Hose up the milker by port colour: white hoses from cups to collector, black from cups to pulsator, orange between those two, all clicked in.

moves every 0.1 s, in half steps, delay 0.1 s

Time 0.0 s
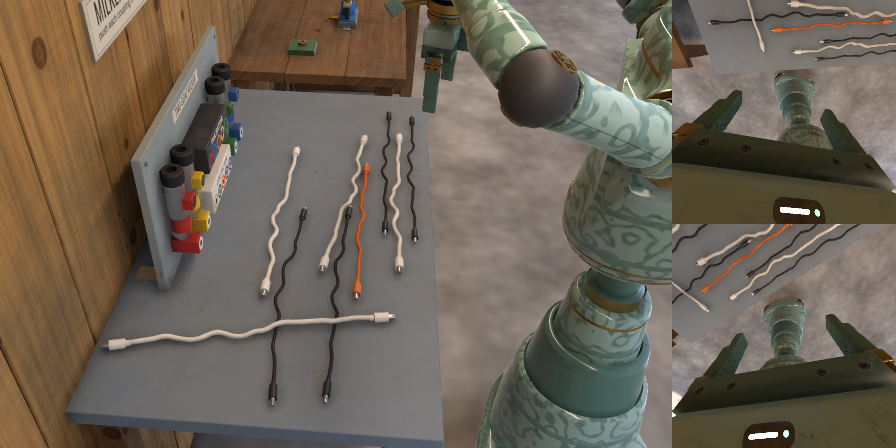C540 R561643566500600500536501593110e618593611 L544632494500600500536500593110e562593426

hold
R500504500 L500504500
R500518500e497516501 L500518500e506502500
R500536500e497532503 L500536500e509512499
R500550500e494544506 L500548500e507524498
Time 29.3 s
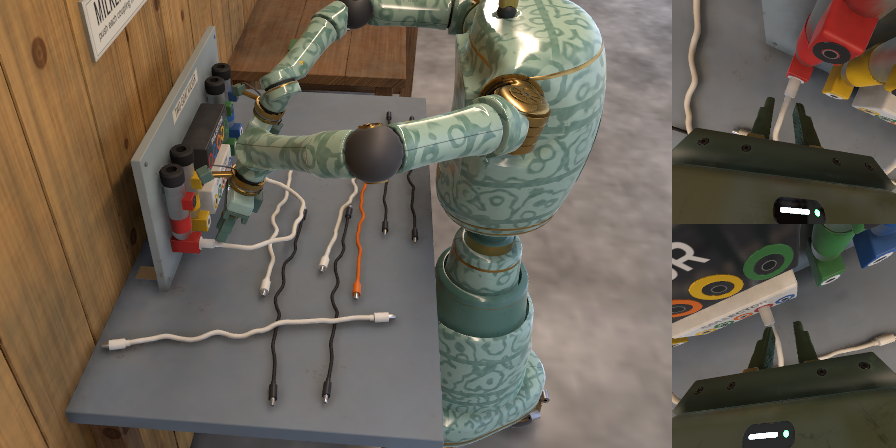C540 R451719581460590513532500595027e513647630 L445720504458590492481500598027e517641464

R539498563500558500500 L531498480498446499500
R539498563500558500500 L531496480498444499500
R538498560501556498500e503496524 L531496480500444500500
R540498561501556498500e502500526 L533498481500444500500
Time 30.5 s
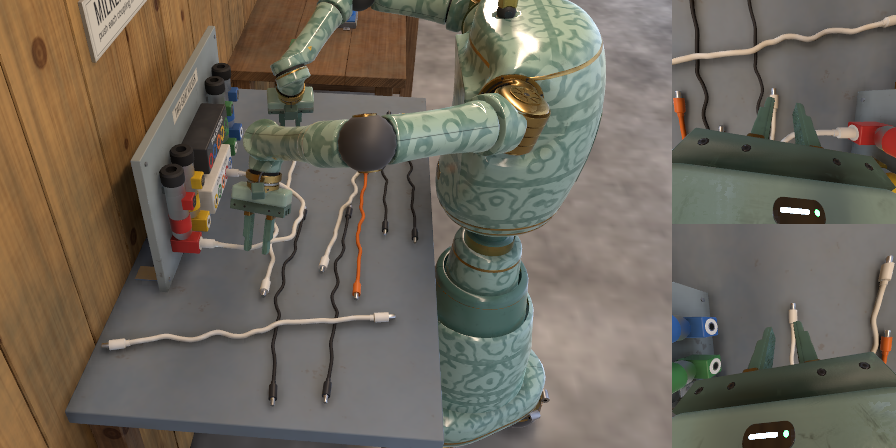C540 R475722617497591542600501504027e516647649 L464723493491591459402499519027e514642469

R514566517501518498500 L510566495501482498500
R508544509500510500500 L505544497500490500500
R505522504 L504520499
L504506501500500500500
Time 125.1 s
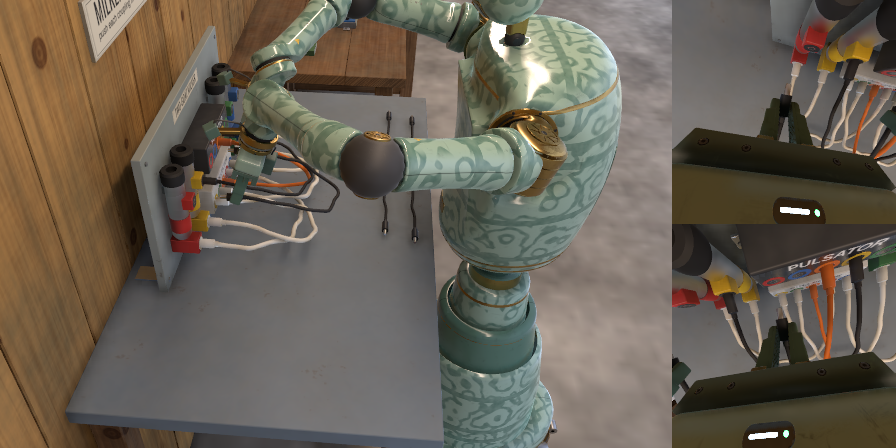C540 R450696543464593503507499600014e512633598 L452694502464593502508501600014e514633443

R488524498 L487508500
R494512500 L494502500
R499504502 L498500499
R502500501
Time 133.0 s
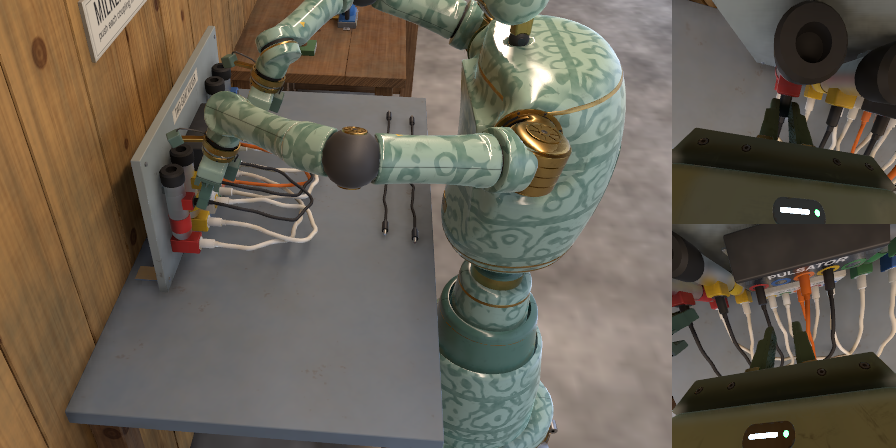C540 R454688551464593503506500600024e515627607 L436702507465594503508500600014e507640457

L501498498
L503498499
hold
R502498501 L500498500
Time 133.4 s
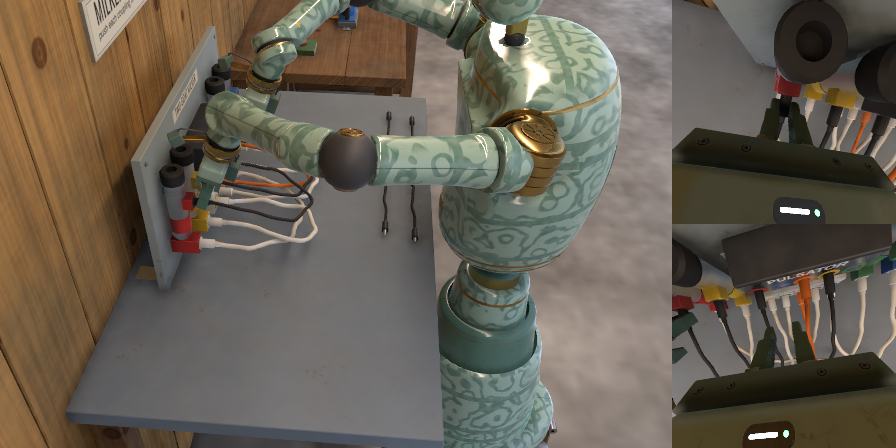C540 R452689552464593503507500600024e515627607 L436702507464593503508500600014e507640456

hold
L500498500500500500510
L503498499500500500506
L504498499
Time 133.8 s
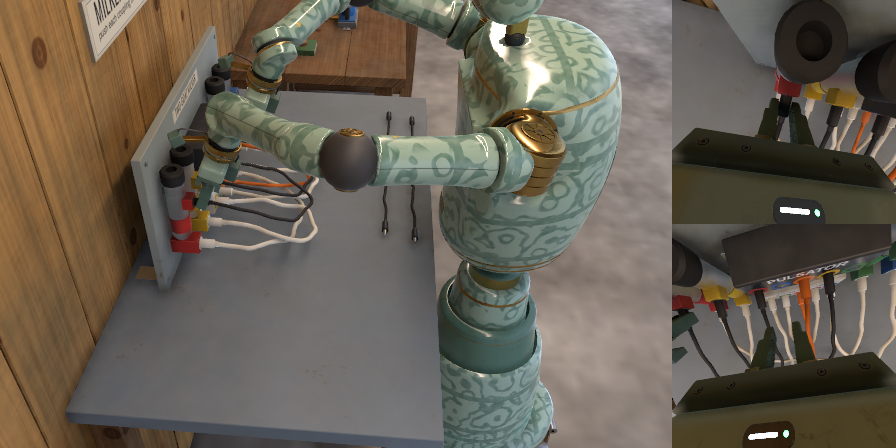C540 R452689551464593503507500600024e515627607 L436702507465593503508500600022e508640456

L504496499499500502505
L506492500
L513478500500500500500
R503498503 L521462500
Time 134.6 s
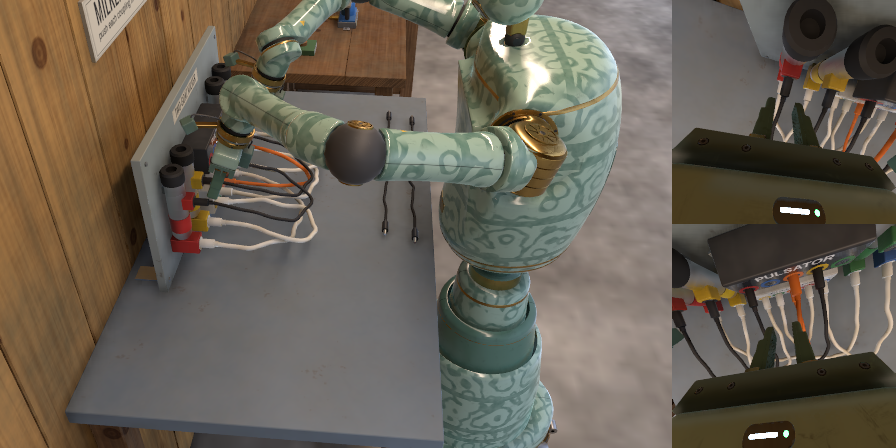C540 R456689556465593505513500599024e516625612 L444693507464593501501500600025e510633452

R579502609500548500500 L584500518501450498500
R578500611500550500500 L586500519501448498500
R581500609503550499500 L587500517499448497500
R583500610503550499500 L586498519498450499500
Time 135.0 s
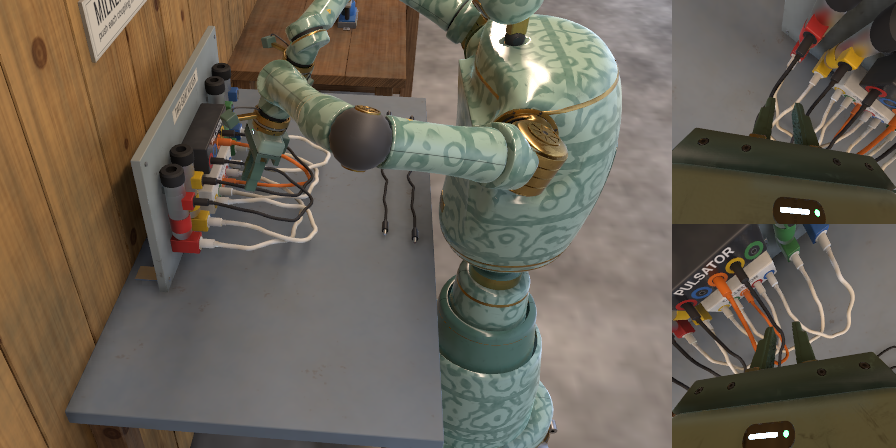C540 R473689580468593517549501587024e526621634 L463692511466593487463499593025e512627455

R582500612501550498500 L588500519500448500500
R583500610501550498500 L588500519500448500500
R583500610503550499500 L588500519499448497500
R583500610503550499500 L588500519499448497500e492502533
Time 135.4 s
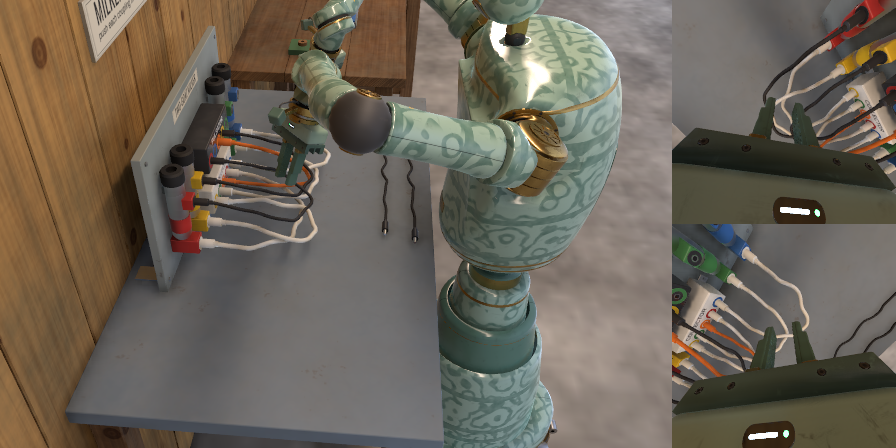C540 R491689604477593527577501564024e541621651 L481692515473593476431499573025e511624461

R583502608501550498500 L588500519501450498500e490510531
R582504605501550498500 L586504519500450500500
R578512598503546499500e585554564 L582512519500452500500
R570524589503542499500e579570556 L574522519499458497500
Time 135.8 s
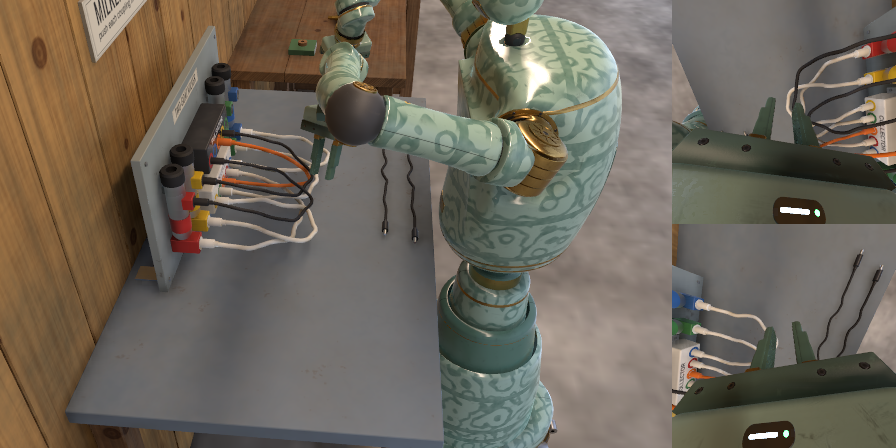C540 R508690626487594533594501533024e559628666 L499692519483593468410499543025e509626467

R560540577503536499500e572574546 L560538515499464497500
R550552566503532499500e559572531 L551552512501470498500
R542568553503526499500e549568524 L539568508500478500500
R534582544503520499500 L529582507500484500500
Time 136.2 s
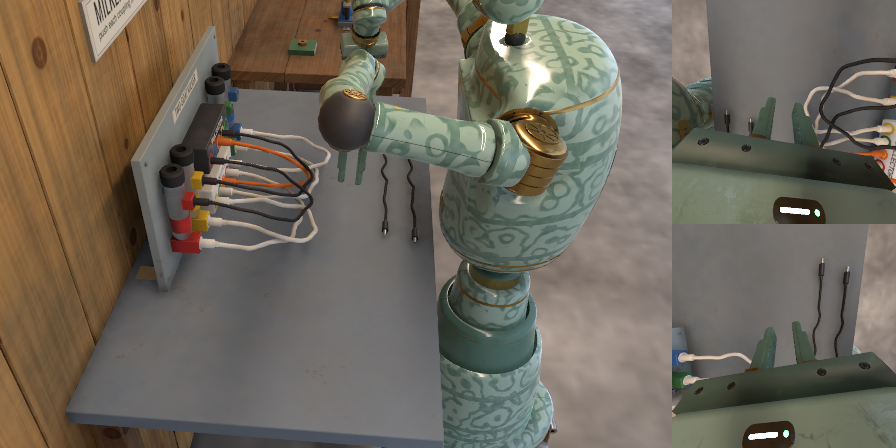C540 R519698640496593535599501511024e571641673 L511700522492593465402500521025e506633471

R528596536501516498500 L521594507500488500500
R523602528500512500500 L517600505503490499500
R521602521500510500500 L514600502502492501500
R517594520500510500500e502526501 L512594502500494500500e501576511
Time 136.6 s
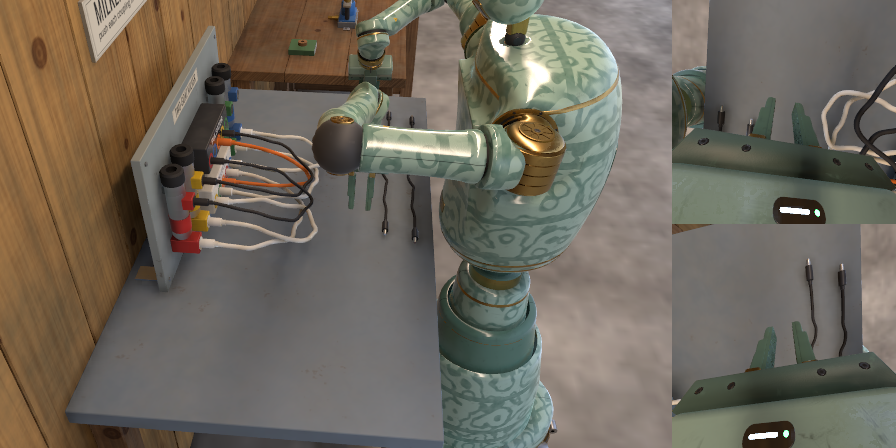C540 R525718648501593536600500499024e577650675 L516719524496593464401500511025e504648475

R514570515500508500500e500520500 L510570503500496500500e502558507
R512544510 L508546502502496501500
R505520504499502502500 L504520501
hold
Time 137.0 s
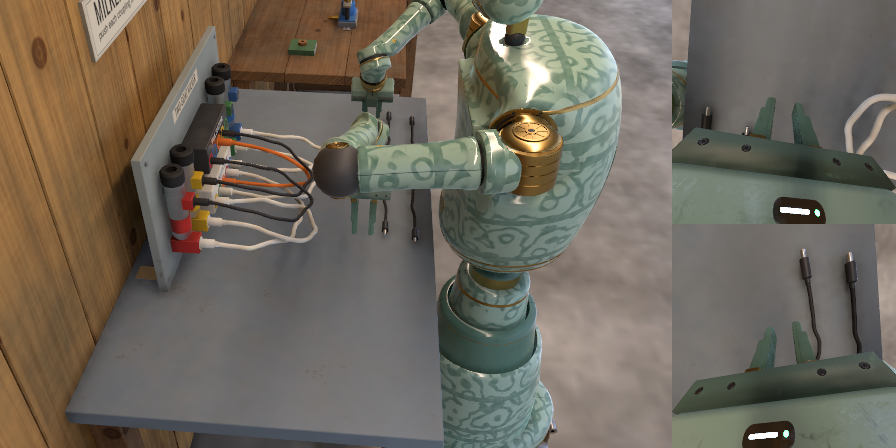C540 R528734651503593536600499493024e577654675 L518736524497593464400500507025e504661477

hold
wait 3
R498498499
hold
hold
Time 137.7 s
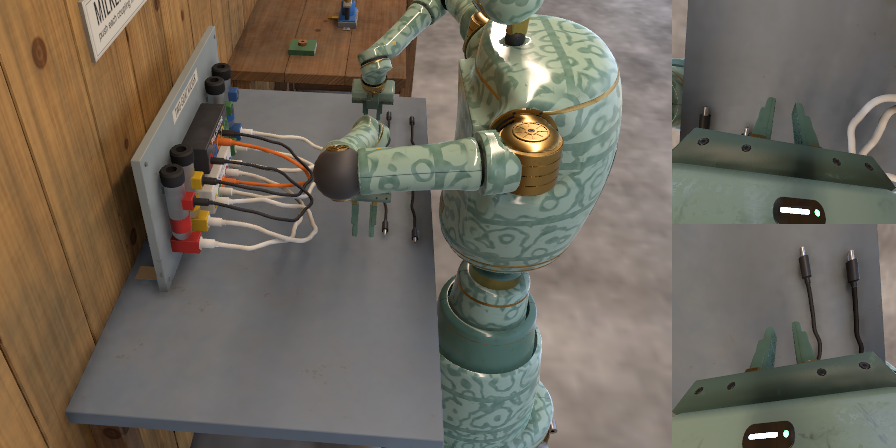C540 R528734651503593536600500492024e577654675 L518736524497593464400500507025e504661477

hold
B497499500
B490495498
B480490496
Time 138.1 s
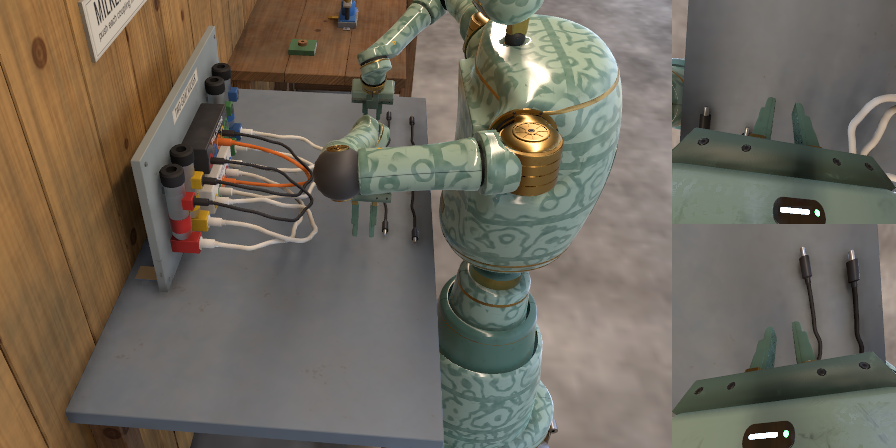C540 R529734652503593536600500492024e579654675 L519736525497593465400500507025e506661478

L506498502 B470485495
B463482494
R504498499 B460481494
B460481494
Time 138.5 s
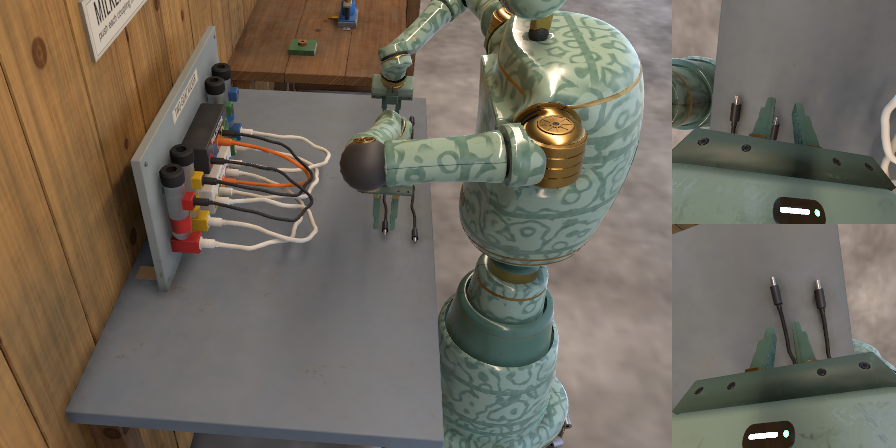C540 R547734660504593536600500490024e596654682 L534736533497593464400500509025e520661486

B464483495
B471486495
B482491497
B492496498
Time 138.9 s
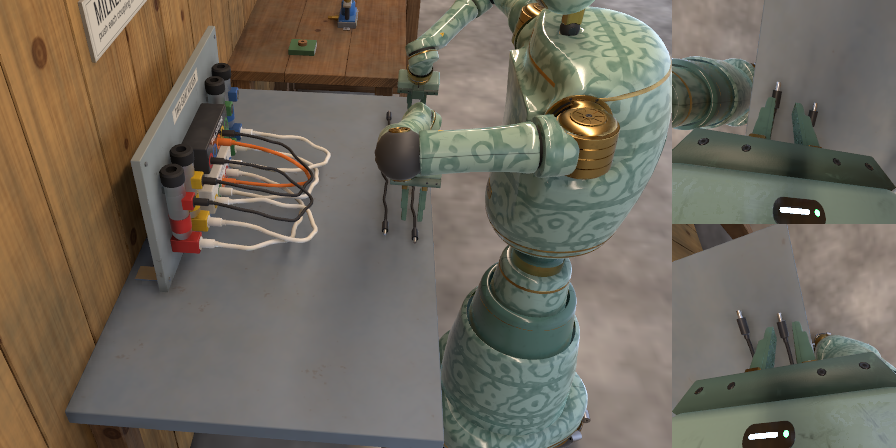C540 R561734666504593536599500489024e609654687 L547736539496593464401499510025e531661491

hold
hold
hold
hold
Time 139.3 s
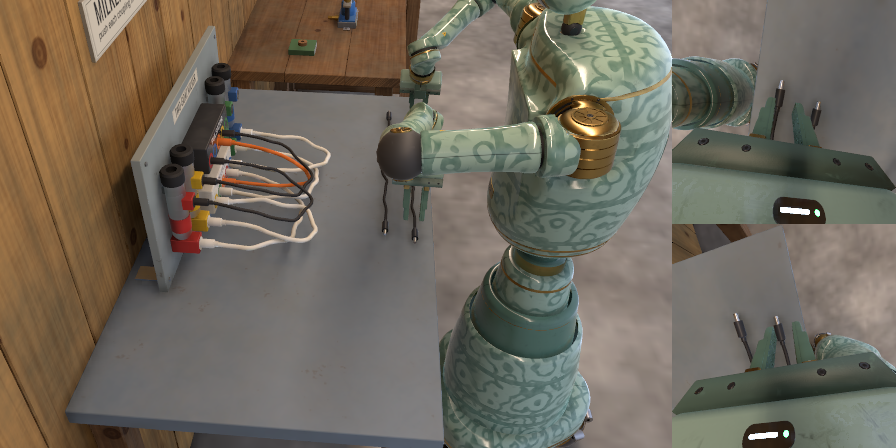C540 R561734666504593536599500489024e611654688 L547736539496593465401500510025e532661492

hold
hold
R493508496500498500500 L501506496
R488518492500494500500 L504514493500498500500
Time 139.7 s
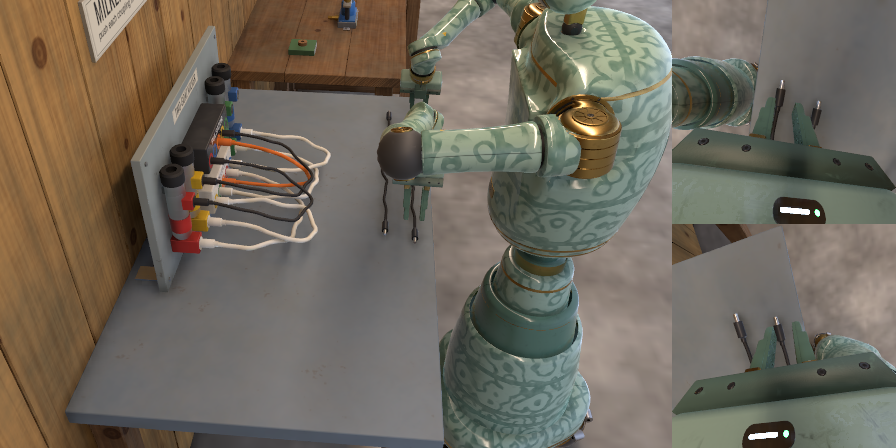C540 R562734666504593536599500489024e611654688 L547736539496593465401500510025e532661492

R484528491500492500500 L505524491500496500500
R484534491500492500500 L505532491
R492538493 L504536495
R499536497 L503534499
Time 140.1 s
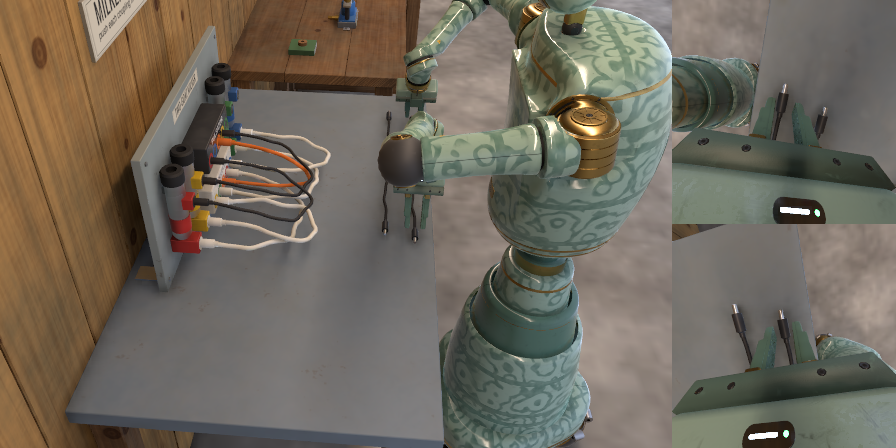C540 R558742664502593536600500494024e604655686 L548743537497593464400500509025e533665492

R500526500 L502526501
R500516500 L500518500
hold
R503504499
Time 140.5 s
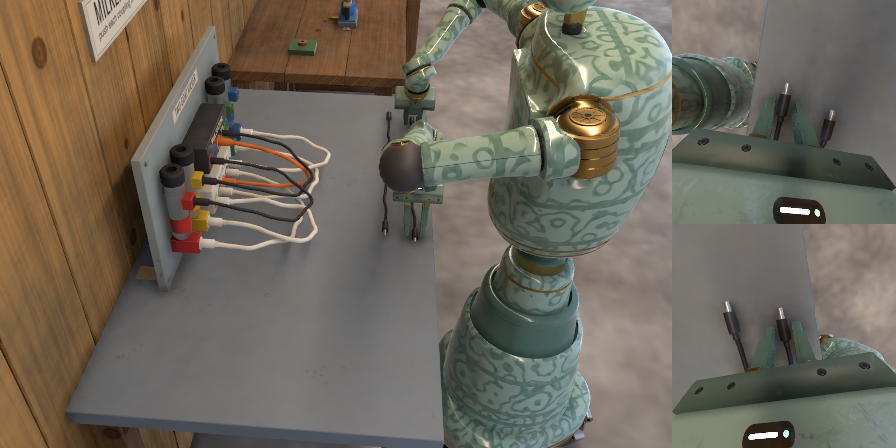C540 R558746664502593536600500494024e602656686 L548747537497593464400500509025e534667492

hold
hold
R503504499498500499476 L502504501500500500475
hold
hold
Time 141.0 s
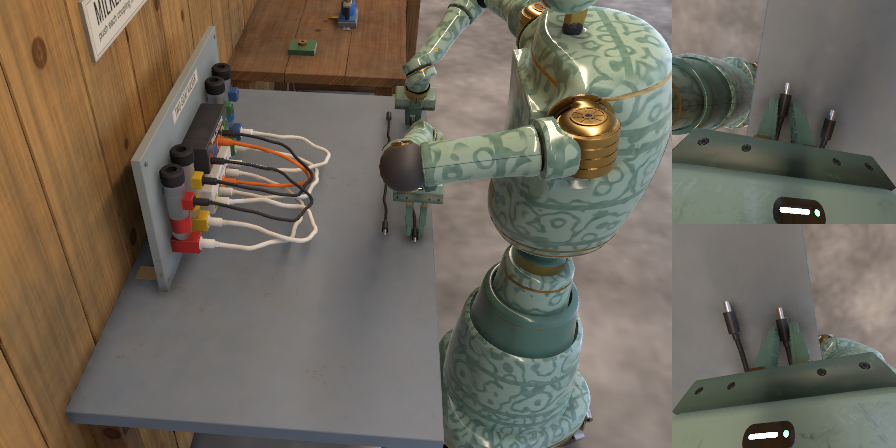C540 R558746664502593536600500494014e602656686 L549747537497593464400500509014e534667492

hold
R502494501 L500496500
R502480501 L500482500
R500448500 L501450498
R500412500 L501414498
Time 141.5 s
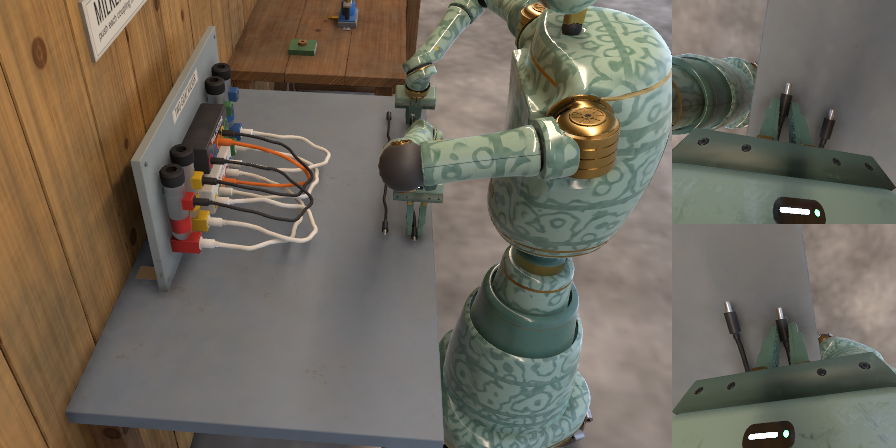C540 R558743664502594535600500494014e605655687 L548744538497593464400500509014e533664492

R500386500502500501500 L501388498
R500374500 L503374499e496422486
R500366500 L503368499
R500366500 L501366498
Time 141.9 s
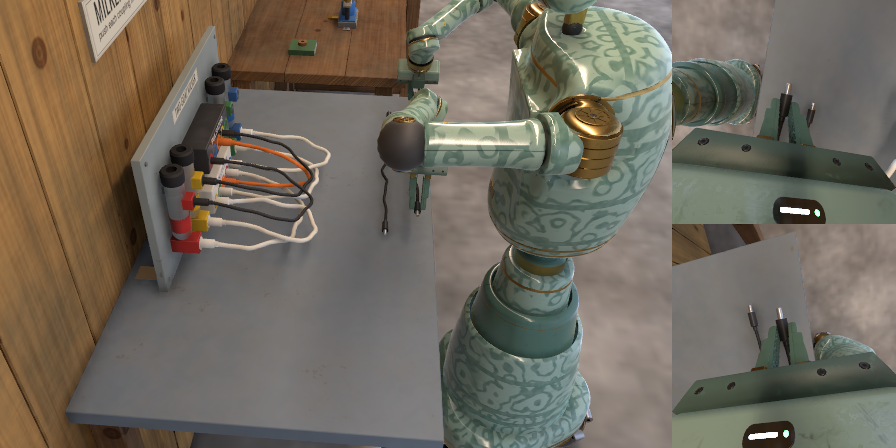C540 R558719664501593536600501495014e614651688 L548720538496594465400499509014e532648489

R500366500 L501366498
R500370500 L503370499
R500390500 L503392499
R500424500 L501424498e514452494
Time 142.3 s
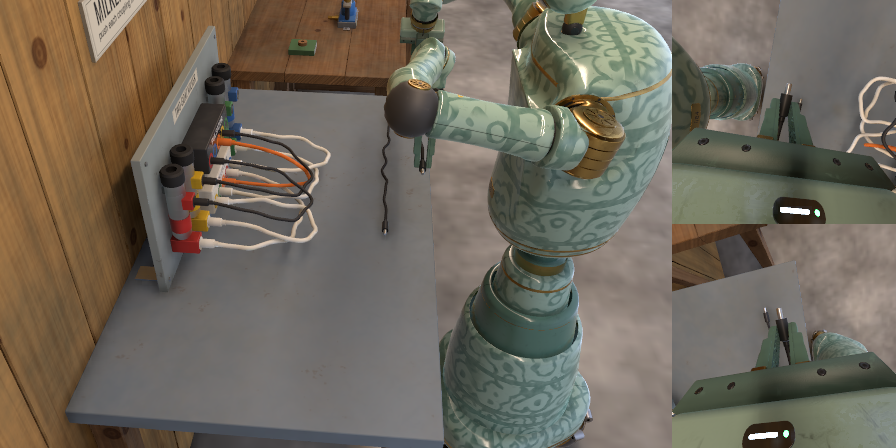C540 R558694664501593535600501495014e615648688 L548695537496594465400499509014e534633487

R500456500 L500456500
hold
hold
hold
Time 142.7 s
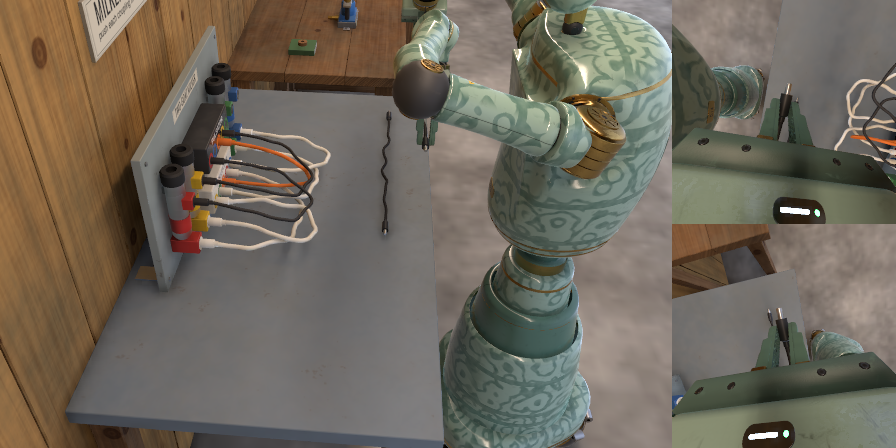C540 R558683664502593536600500495014e613645688 L549684537497593465400500509014e536626486

L501498498
hold
B503498500
B509493500
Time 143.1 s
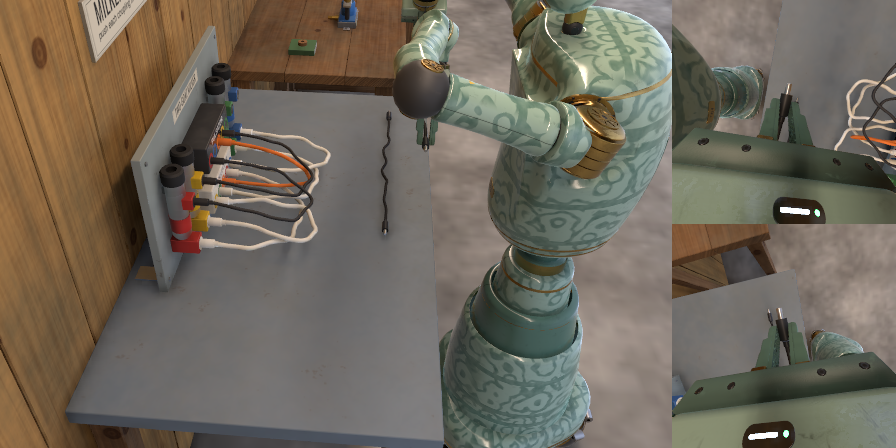C540 R558683664502593536600500495014e613645688 L548684537497593465400500509014e536626486

B515488500
B520485501
B524483501
B526481501
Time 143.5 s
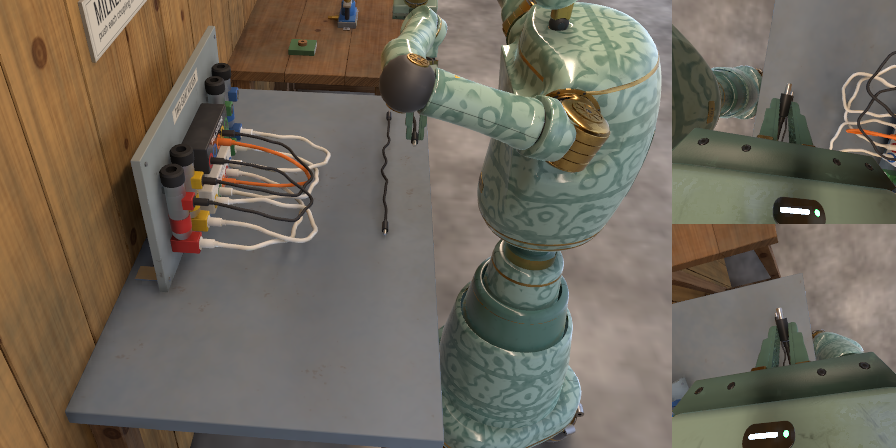C540 R550683671502593536600500495014e605645695 L541684544497593465400500508014e529626493

B525481501
B524482501
B521484500
B516487500
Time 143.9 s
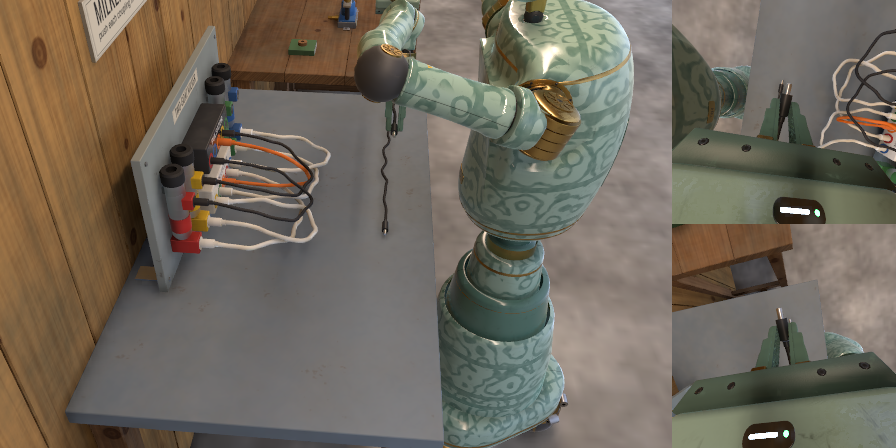C540 R540683679502593536600500495014e595645703 L531684553497593464400500508014e519626501

B510492500
R505496497
hold
hold
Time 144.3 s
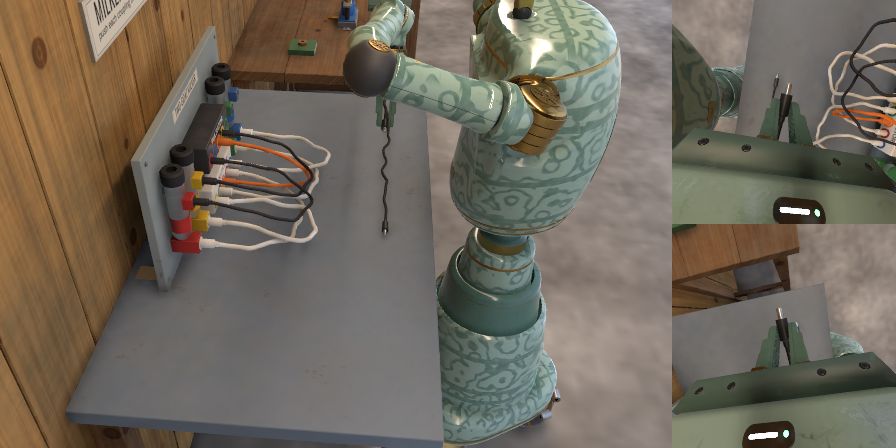C540 R538683681502593536600500495014e593645705 L529684555497593465400500508014e517626503

hold
hold
R487502494500492500500 L489500496500508500500
R472502483500482500500 L472502489500518500500
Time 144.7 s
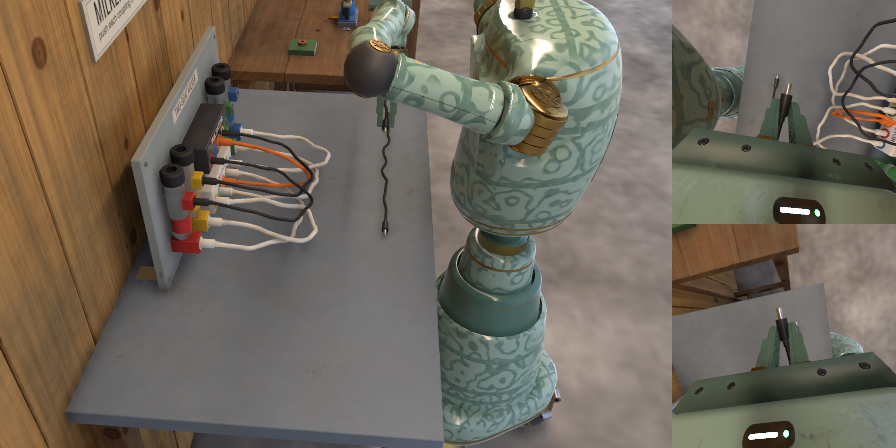C540 R538683681501593536600500496014e593645705 L529684555497593465400500509014e517626503

R448506467500468500500 L447508481500530500500
R426510456500458500500 L426512477500542500500
R410514445500450500500 L414514475500552500500
R405514436499444502500 L409512478502556501500
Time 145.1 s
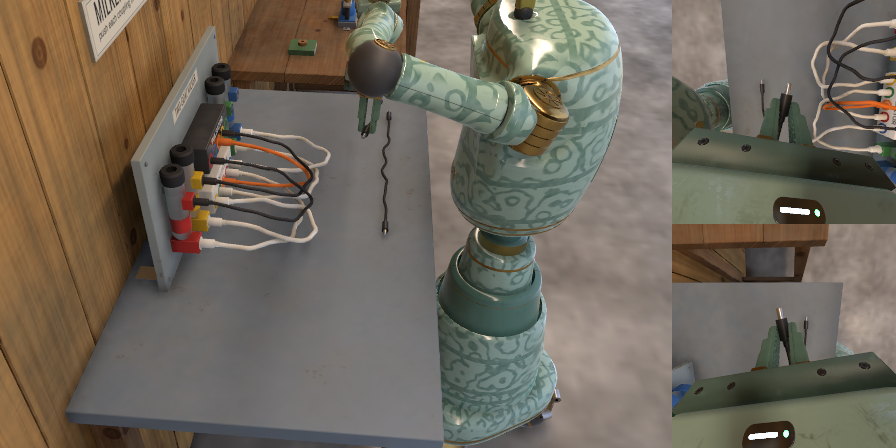C540 R523685672492593535597499525014e579641702 L514687550487593467408501538014e519623497

R405512430497442501500 L409510482501556503500
R406510426497444501500 L409508488501556503500
R405508422499444502500 L410506493500556500500
R406506420499444502500 L411506497500556500500
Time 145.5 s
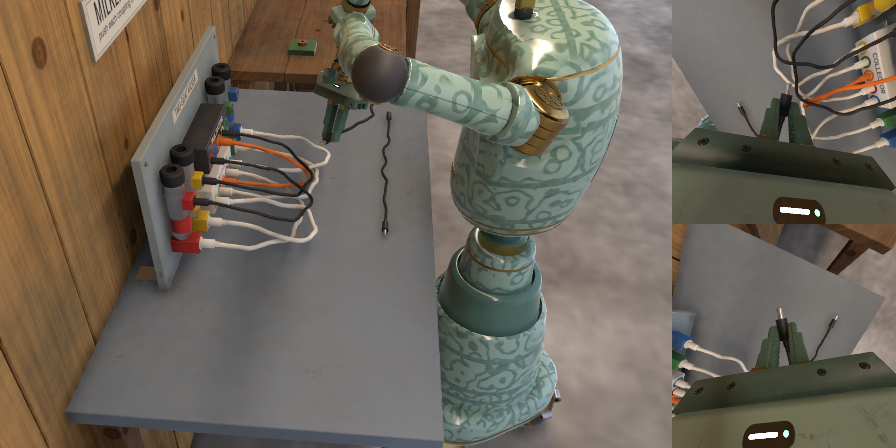C540 R502688657478593529579499562014e563639695 L494689547475593475431501572014e520622491

R406502414497444501500 L410504501501556503500
R405500409497442501500 L412500506501556503500e495524484
R405502407499444502500 L413500508502554501500e493526489
R407504404499444502500 L414504513502554501500
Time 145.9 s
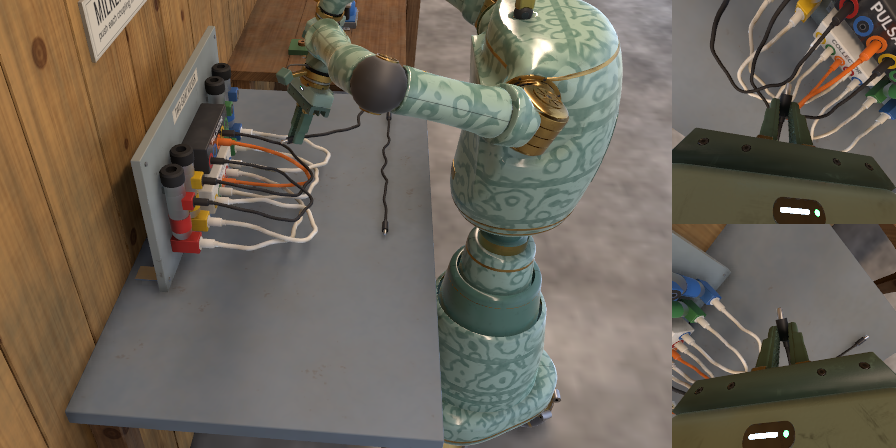C540 R482689639469593517548499588014e547639683 L475690548467593487465500594014e519626488

R411510403499446502500 L417510518502554501500
R416514407499450502500 L423516520501552503500
R426522422499458502500 L431522518501542503500
R438530443499468502500 L443528516502530501500
